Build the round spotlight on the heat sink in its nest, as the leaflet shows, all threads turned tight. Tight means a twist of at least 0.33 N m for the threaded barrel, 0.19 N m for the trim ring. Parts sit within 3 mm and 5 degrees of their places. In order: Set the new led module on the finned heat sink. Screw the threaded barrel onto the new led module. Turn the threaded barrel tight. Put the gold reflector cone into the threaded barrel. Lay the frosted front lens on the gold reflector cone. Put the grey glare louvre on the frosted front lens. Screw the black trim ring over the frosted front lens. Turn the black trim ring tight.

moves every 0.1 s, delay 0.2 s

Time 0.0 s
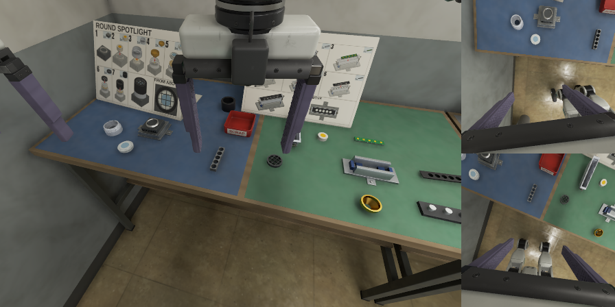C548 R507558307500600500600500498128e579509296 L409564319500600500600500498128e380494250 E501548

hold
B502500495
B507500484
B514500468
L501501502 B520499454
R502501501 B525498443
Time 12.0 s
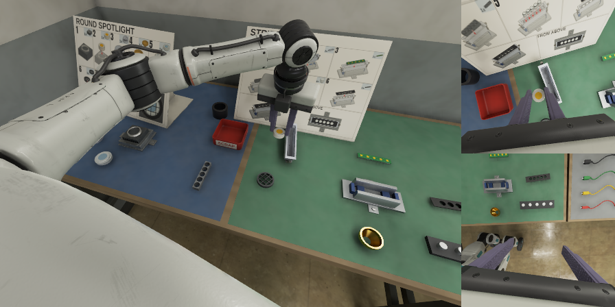C550 R628563244500600500588500453128e627528176 L533603360509598520593499463032e451547332 E528550

L445497506499486501500
L445497506499486501500
L446497505499487501500e458495492
L446498505500487501500e460493490
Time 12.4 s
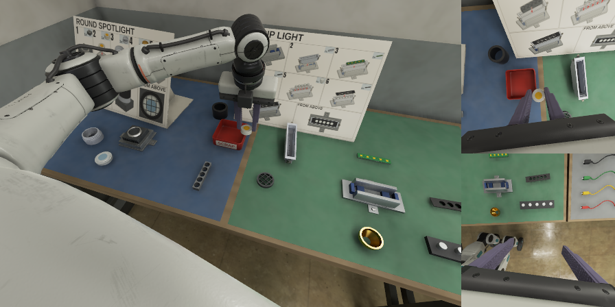C550 R628563244500600500588500453128e627528176 L508602363504598520599499483032e431547331 E528550

L446497506500487501500
L446497506500487501500
L446497505500486501500
L446497505500486501500
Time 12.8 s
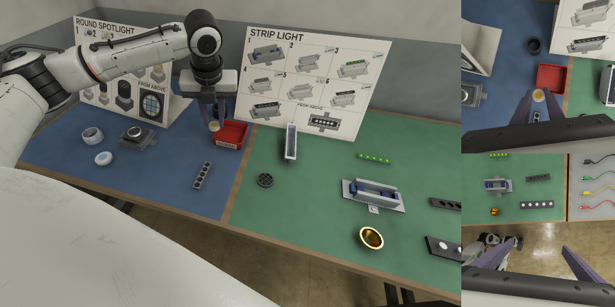C550 R628563244500600500588500453128e627528176 L484601366500598520600500503032e413545325 E528550

L446497506500487501500
L447497506501487501500
L447497506501487501500
L446497506501487501500
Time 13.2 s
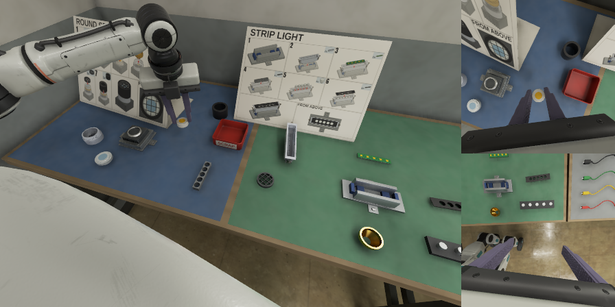C550 R628563244500600500588500453128e627528176 L460599368495598520597500524032e398542315 E528550

L446497506501487501500
L448496505502487501500
L452497505502488500500
L466501504501492500500
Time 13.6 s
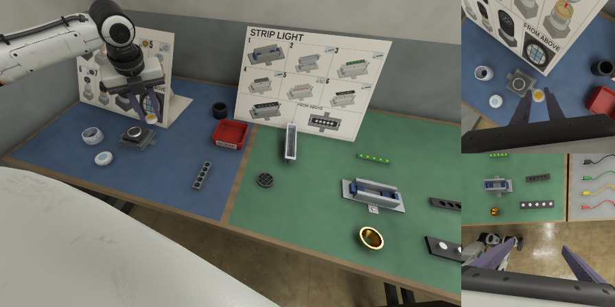C550 R628563244500600500588500453128e627528176 L436598371490597520590501543032e387538305 E528550

L482505502500496501500
L492505501500498501500
hold
hold
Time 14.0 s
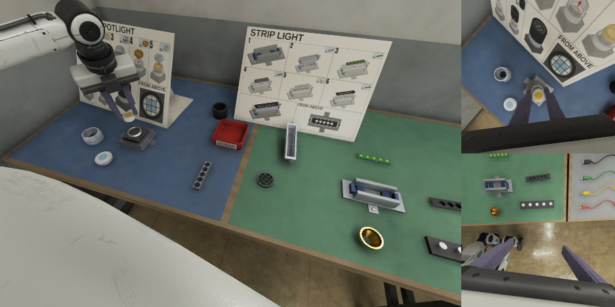C550 R628563244500600500588500453128e627528176 L423599372487597520585500552032e383537301 E528550

L500500500
hold
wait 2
L500507500
L500515500
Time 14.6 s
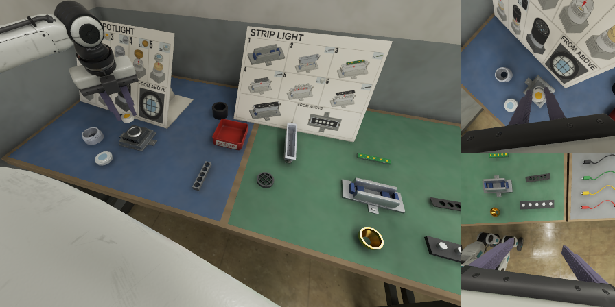C550 R628563244500600500588500453128e627528176 L422599372487597520585500553032e383537301 E528550

L500522500
L499525500
L500520500
L500513499
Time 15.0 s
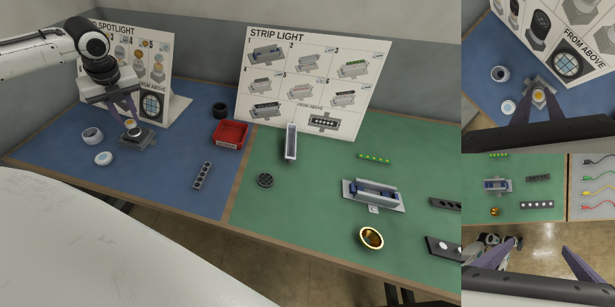C550 R628563244500600500588500453128e627528176 L422608372487597520585500553032e383538301 E528550

L500509500
L500507500
hold
hold
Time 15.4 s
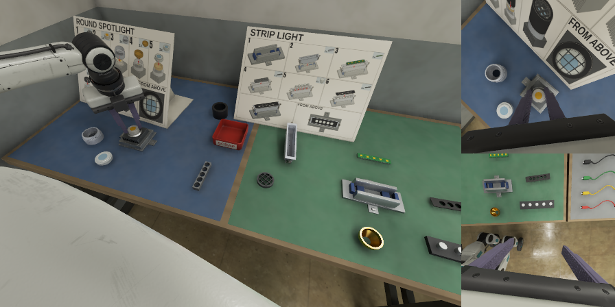C550 R628563244500600500588500453128e627528176 L422613372487597520585500553032e384538301 E528550

L500501500500500500522
hold
hold
hold
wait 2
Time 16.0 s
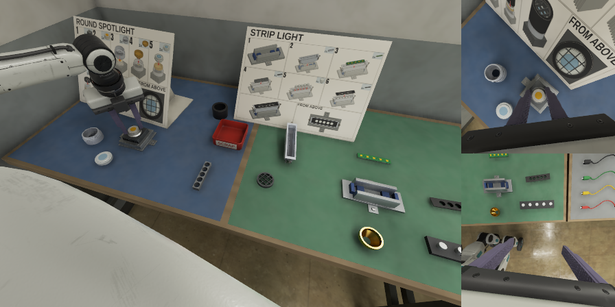C550 R628563244500600500588500453128e627528176 L422613372487597520585500553055e384538301 E528550

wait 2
L499490499
L495481495500499499508
L482484482498497497500
L469492470495495496517
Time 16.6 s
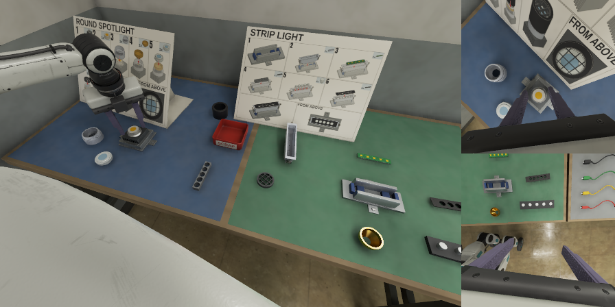C550 R628563244500600500588500453128e627528176 L422610372487597521585500553054e382537299 E528550

L459496469494494495500e481485466
L455498477493493494510
L455499497492492494500
L457500516492492495506
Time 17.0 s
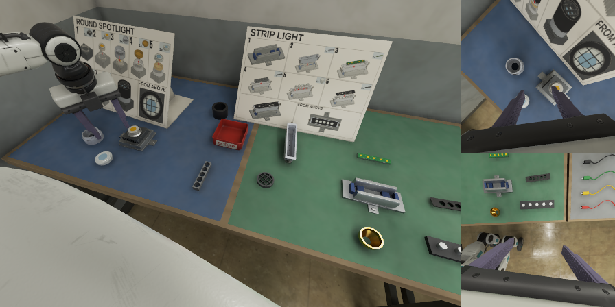C550 R628563244500600500588500453128e627528177 L407606360492599513580498560081e375530285 E528550

L462502528493494496500
L470504530495495497500
L483510519
L493514508499499501500
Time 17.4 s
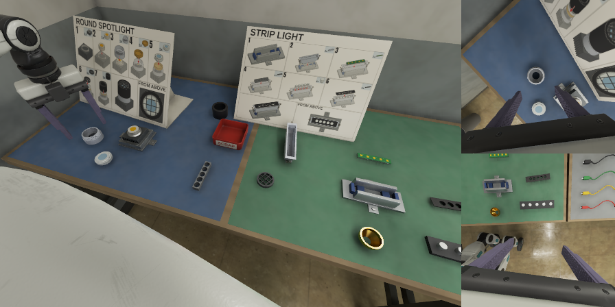C550 R628563244500600500588500453128e627528176 L389606368500600501573499568088e379534294 E528550

L498510502
hold
hold
hold
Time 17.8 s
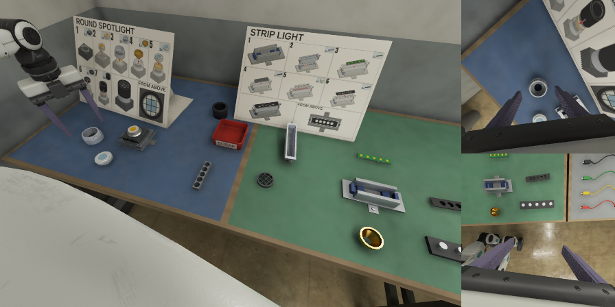C550 R628563244500600500588500453128e627528176 L386611371500600499572500569088e381536297 E528550

L500507500501500500497
L500514500501500500493
L500519500
L500521500500500500491
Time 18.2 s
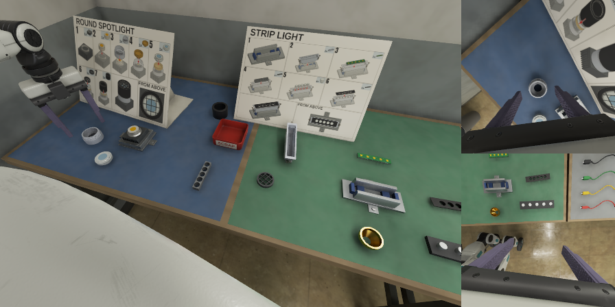C550 R628563244500600500588500453128e627528177 L386613371500600500572500569088e381536297 E528550

L500519500
L500514500
L500507500
hold
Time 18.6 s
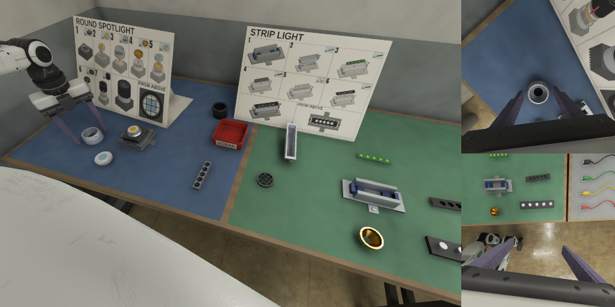C550 R628563244500600500588500453128e627528176 L386621371500600500572500569077e381537298 E528550

L500500500
L500500500500500500470
hold
hold
hold
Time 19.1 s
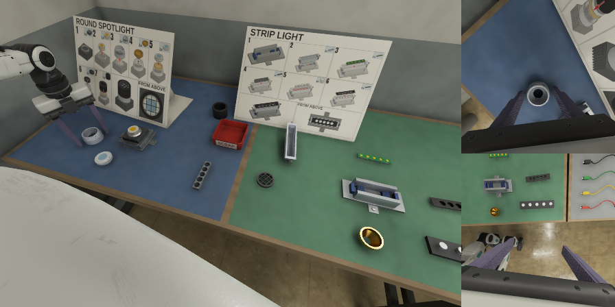C550 R628563244500600500588500453128e627528177 L386622371500600500572500569074e381537298 E528550

hold
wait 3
L500491500
L501480500500499500500
L508469500500497500500
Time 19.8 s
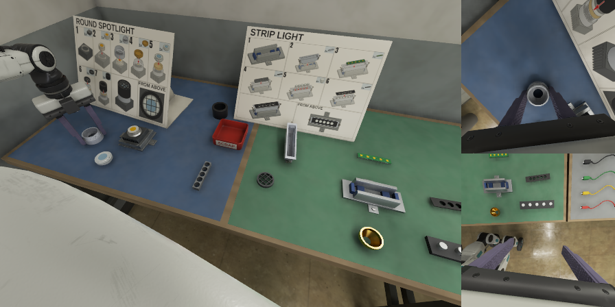C550 R628563244500600500588500453128e627528176 L386622371500600500572500569057e381537298 E528550

L518464500500494500500
L531472499499490500500
L543483499499486500500
L549491500500485500500
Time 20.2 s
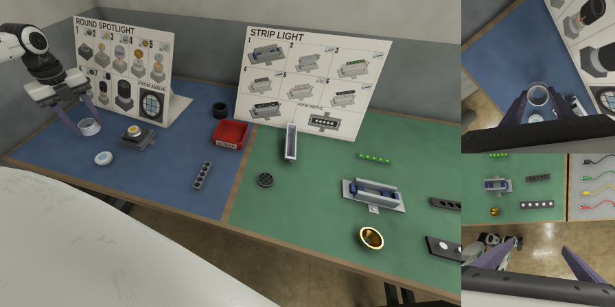C550 R628563244500600500588500453128e627528177 L392608371500600501567499574057e381536297 E528550

L550495499500484499500
L548497499500484499500
L543498499500486499500
L528505499500491500500
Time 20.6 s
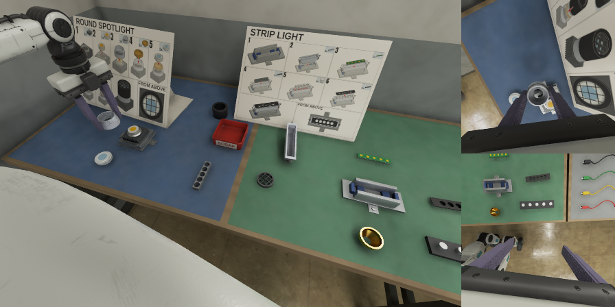C550 R628563244500600500588500453128e627528177 L413605371500600501547500588057e384538302 E528550

L513512500499496500500
L504510500
L501503500500500499500
L500500500
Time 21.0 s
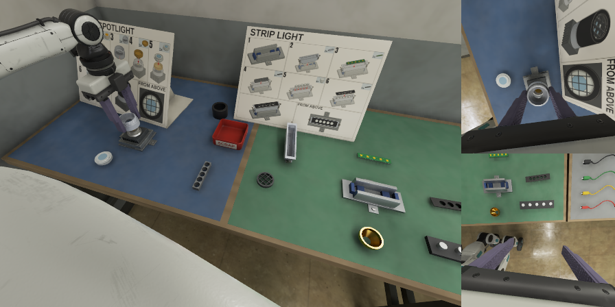C550 R628563244500600500588500453128e627528177 L424608370499600500537501593057e387540305 E528550

hold
hold
L500504500
L500507500
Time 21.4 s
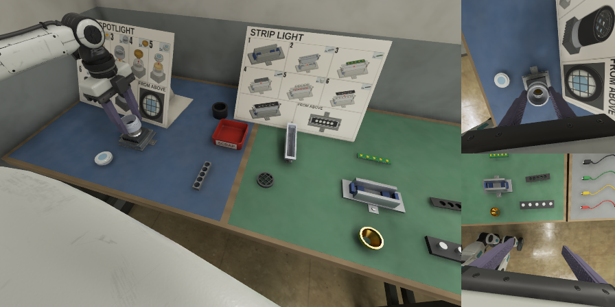C550 R628563244500600500588500453128e627528176 L424608371500600500537500593057e387540305 E528550

L500508500
L500508500
L500507500
L500505500
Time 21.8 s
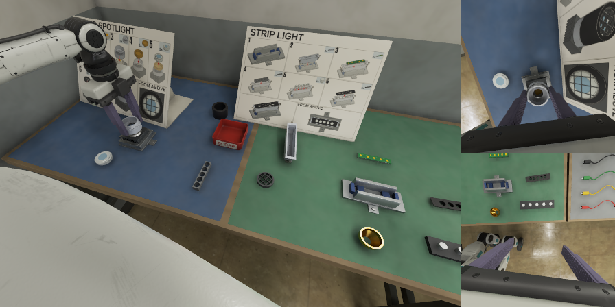C550 R628563244500600500588500453128e627528176 L424611371500600500537500593057e387540305 E528550

L500503500
hold
hold
L500502500500511500500
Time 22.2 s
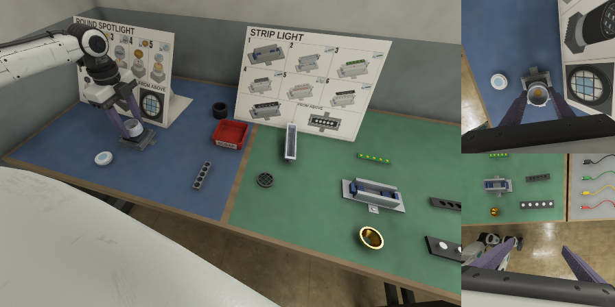C550 R628563244500600500588500453128e627528177 L423613371500600500537500593057e387540305 E528550

L500502500500524500500e500498501
L500502500500536500500
L500502500500546500500
L500502500500551500500
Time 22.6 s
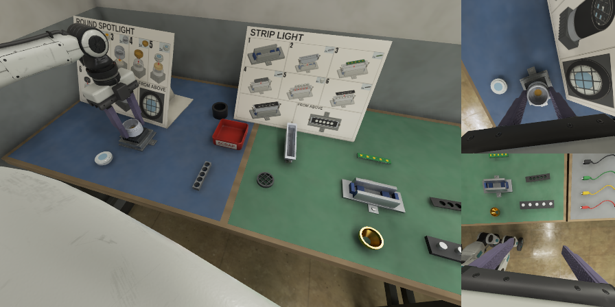C550 R628563244500600500588500453128e627528177 L423613371500600500559500581057e387540305 E528550

L500502500500552500500
L500502500500553500500
L500502500500553500500
L500502500500552500500
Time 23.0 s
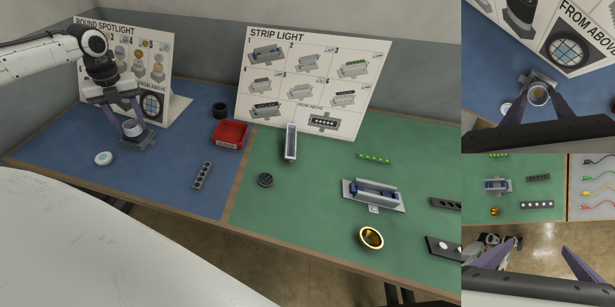C550 R628563244500600500588500453128e627528177 L423613371500600500598500517057e387540305 E528550

L500502500500552500500
L500502500500552500500e500498501
L500502500501552500500
L500502500501552500500
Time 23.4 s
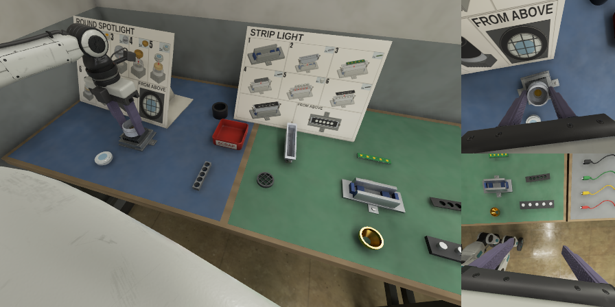C550 R628563244500600500588500453128e627528177 L423613371500600500575500434057e387540305 E528550

L500502500500552500500
L500502500500552501500
L500502500501552500500
L500502501500552500500
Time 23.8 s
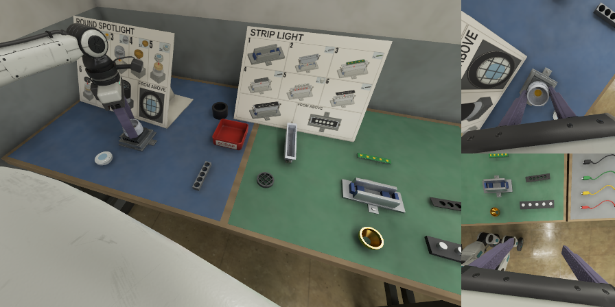C550 R628563244500600500588500453128e627528177 L423613371500600500515500401057e387540305 E528550

L500502501500552500500
L500502501501552500500
L500502501501552500500
L500502501501552500500e498496499
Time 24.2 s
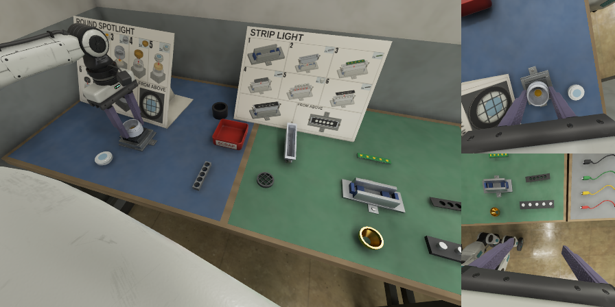C550 R628563244500600500588500453128e627528177 L423613371500600500433500426057e387540305 E528550

L500502501501552500500
L500502500500552500500
L500502500500550500500
L500502500500541500500
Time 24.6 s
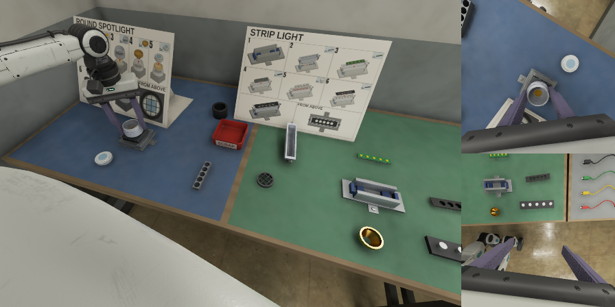C550 R628563244500600500588500453128e627528177 L423613371500600500401500487057e387540305 E528550

L500502500500530500500
L500502500500516500500
hold
L500502500500501500500
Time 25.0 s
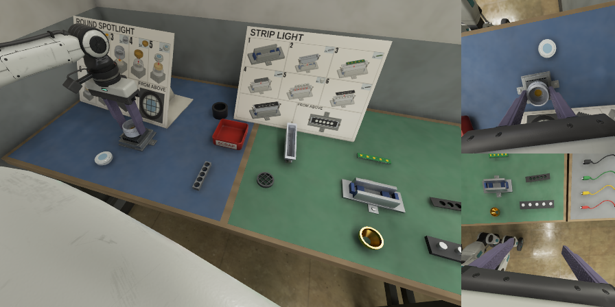C550 R628563244500600500588500453128e627528177 L423613371500600500408500540057e387540305 E528550

hold
L500502500500500500513
hold
hold
hold
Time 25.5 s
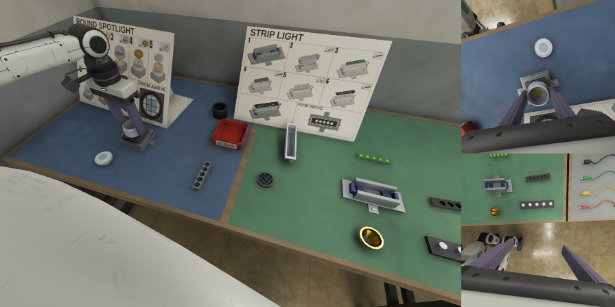C550 R628563244500600500588500453128e627528177 L423613371500600500409500542057e387540305 E528550

hold
hold
L500500500500498500500
L500500500500489500500
L500500500500478500500
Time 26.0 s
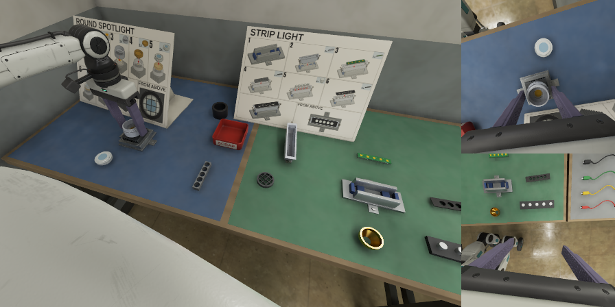C550 R628563244500600500588500453128e627528177 L424613371500600500409500542070e387540305 E528550

L500499500500464500500
L500500500500454500500
L500500500500450500500
L500500500500449500500
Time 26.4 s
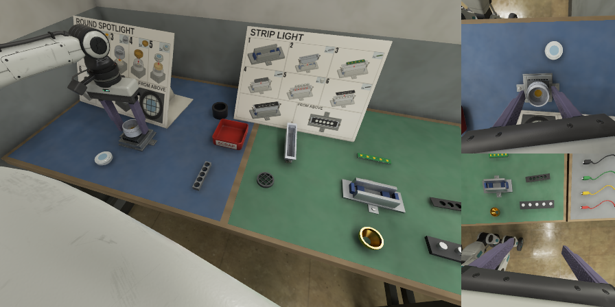C550 R628563244500600500588500453128e627528177 L423613371500600500400500500070e387540305 E528550

L500500500500448500500
L500500500500448500500
L500500500500449500500
L500500500500449500500e499496500
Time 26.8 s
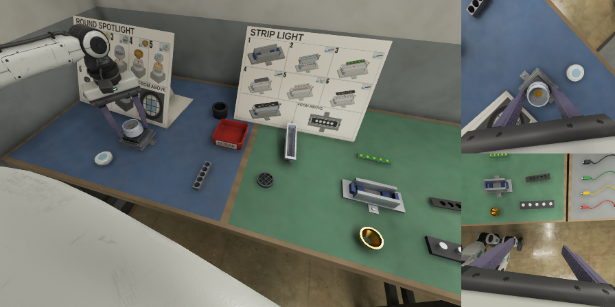C550 R628563244500600500588500453128e627528177 L423613371500600500430500428070e387540305 E528550

L500500500500449500500
L500499500500449500500
L499500500500449500500
L500500500500449500500
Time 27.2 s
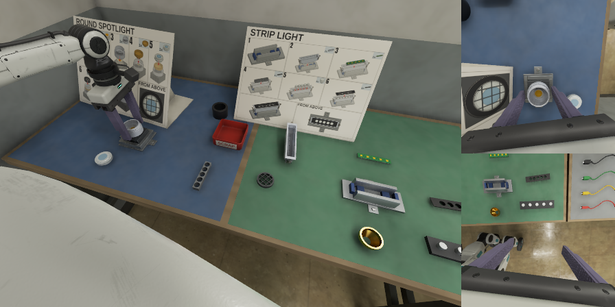C550 R628563244500600500588500453128e627528176 L423613371500600500502500400070e387540305 E528550

L500500500500449500500
L500500500500449500500
L500500500500449500500
L500500500500449500500
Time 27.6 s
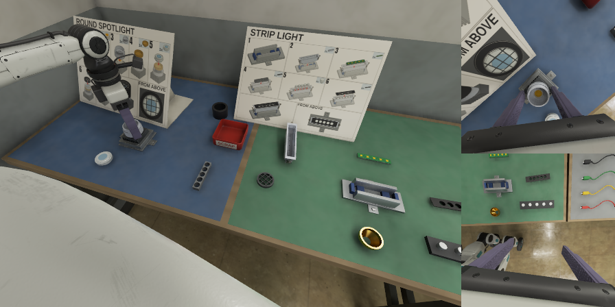C550 R628563244500600500588500453128e627528176 L423613371500600500572500431070e387540305 E528550

L500500500500449500500
L500500500500449499500
L500500500500449499500
L500500500500448500500
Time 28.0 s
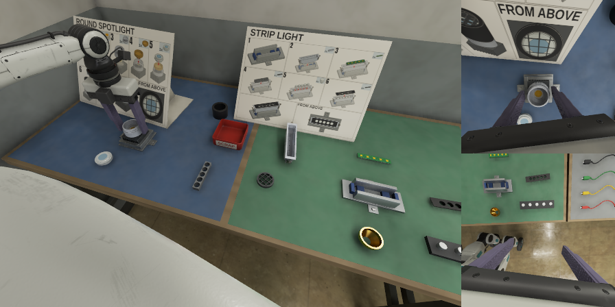C550 R628563244500600500588500453128e627528176 L423613371500600500600500503070e387540305 E528550

L500500500500448500500
L500500500500449500500e499497500
L500500500500449500500
L501499500500449499500
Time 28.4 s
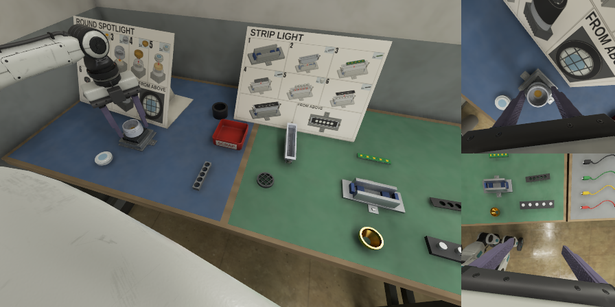C550 R628563244500600500588500453128e627528176 L423613371500600500568500574070e387540305 E528550

L500500499500449499500
L499500500500449500500
L500500500500449500500
L501500500500451500500
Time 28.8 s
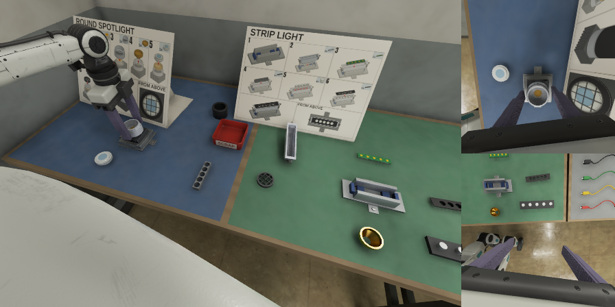C550 R628563244500600500588500453128e627528177 L423613371500600500495500600070e387540305 E528550

L500499500500460500500
L500500500500471500500
L500500500500485500500
L500500500500496500500
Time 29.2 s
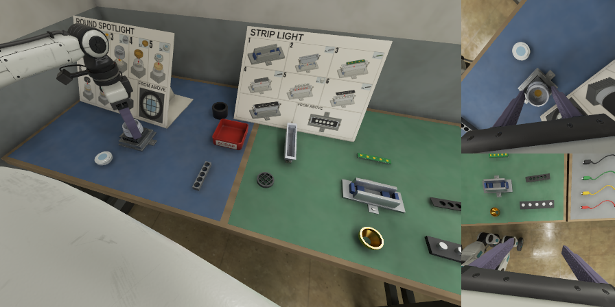C550 R628563244500600500588500453128e627528177 L423613371500600500431500572070e387540305 E528550

hold
L500500500500500500477
hold
hold
hold
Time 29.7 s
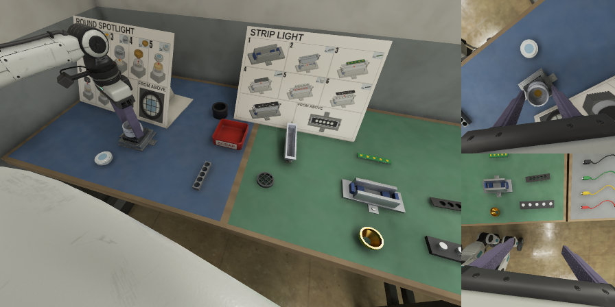C550 R628563244500600500588500453128e627528177 L423613371500600500428500569070e387540305 E528550

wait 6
L499500500
hold
hold
L499500500500511500500
L499500500500524500500
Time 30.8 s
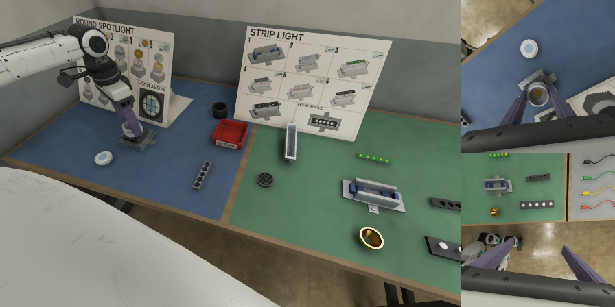C550 R628563244500600500588500453128e627528177 L423613371500600500428500569057e387540305 E528550

L499500500500536500500
L499500500500546500500
L499500500500551500500
L499500500500552500500e499496500
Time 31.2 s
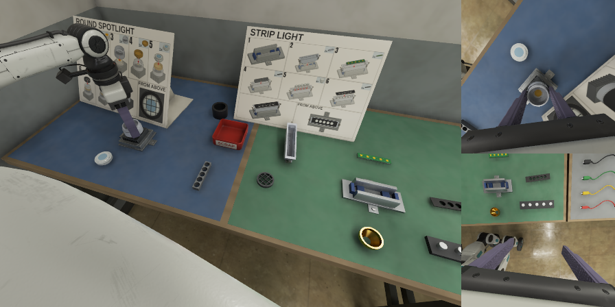C550 R628563244500600500588500453128e627528177 L423613371500600500463500593057e387540305 E528550

L499500500500551500500
L499500500500551501500
L499500500500551501500
L499500500500552500500
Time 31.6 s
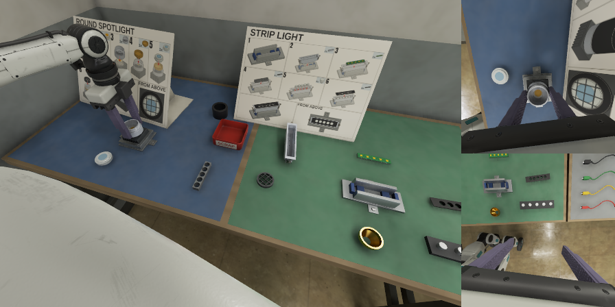C550 R628563244500600500588500453128e627528176 L423613371500600500549500587057e387540305 E528550

L499500500500552500500
L499500500500551501500
L499500500500551501500
L499500500500551501500
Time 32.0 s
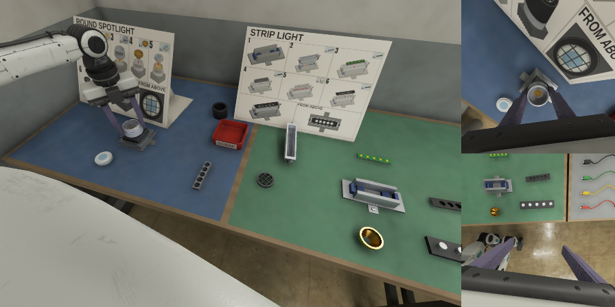C550 R628563244500600500588500453128e627528176 L423613371501600500594499535057e387540305 E528550

L499500500500551500500
L499500500500552500500
L500500500500552501500
L500500500501551501500
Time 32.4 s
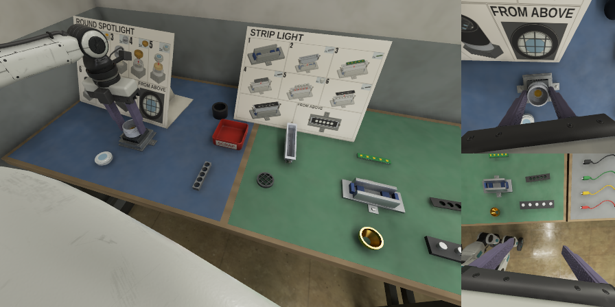C550 R628563244500600500588500453128e627528176 L423613371501600500591499458057e387540305 E528550

L499500500500551500500
L499500500500551500500e500497502
L500500500501551501500
L500500500501552501500
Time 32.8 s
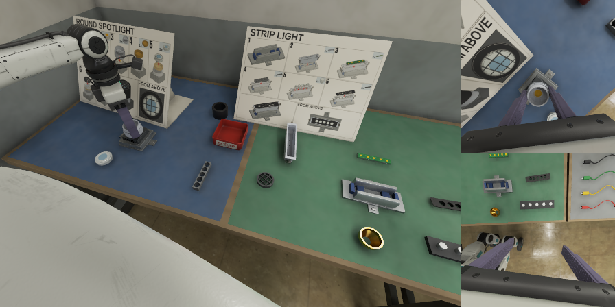C550 R628563244500600500588500453128e627528176 L423613371501600500534500406057e387540305 E528550

L499500500500552500500
L499500500500551500500
L499500500500551500500
L499500500500552501500
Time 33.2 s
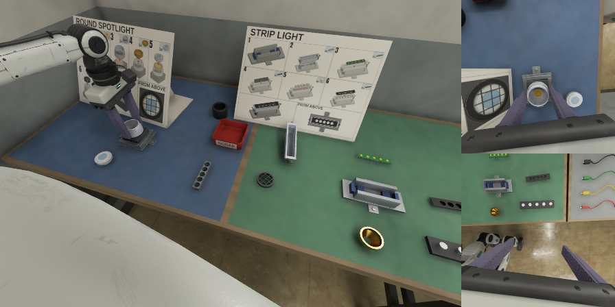C550 R628563244500600500588500453128e627528177 L423613370501600500456500410057e387540305 E528550

L499500500501551501500
L499500500501551500500
L499500500500551500500
L499500500500550500500
